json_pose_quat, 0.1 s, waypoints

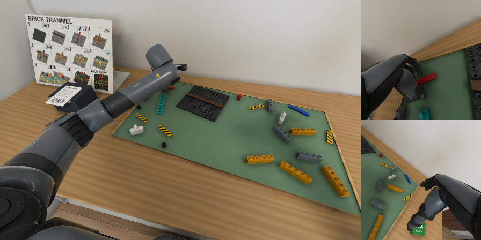R 483 -402 211, 0 0 -100, 100 0 0, 96, tips 17 -13 122, 29 106 123, 6 107 125, -18 107 121. L 716 237 15, 1 0 -100, -94 -35 -1, 10, tips 17 -28 108, 26 -65 109, 6 -44 75, -13 -40 66. Base. Camera 128 19 456, 66 16 -73, 24 -97 0
{"right": {"position": [0.483, -0.402, 0.211], "rotation": [0.000, -0.707, -0.707, 0.000], "gripper": 0.096, "thumb": [0.017, -0.013, 0.122], "index": [0.029, 0.106, 0.123], "middle": [0.006, 0.107, 0.125], "ring": [-0.018, 0.107, 0.121]}, "left": {"position": [0.716, 0.237, 0.015], "rotation": [0.003, -0.823, 0.569, -0.001], "gripper": 0.010, "thumb": [0.017, -0.028, 0.108], "index": [0.026, -0.065, 0.109], "middle": [0.006, -0.044, 0.075], "ring": [-0.013, -0.040, 0.066]}, "base": [0.000, 0.000, 0.000]}

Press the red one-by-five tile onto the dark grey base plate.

{"right": {"position": [0.482, -0.402, 0.211]}, "left": {"position": [0.716, 0.237, 0.008], "rotation": [0.002, -0.819, 0.574, -0.002], "index": [0.025, -0.065, 0.109]}, "base": [0.000, 0.000, 0.001]}
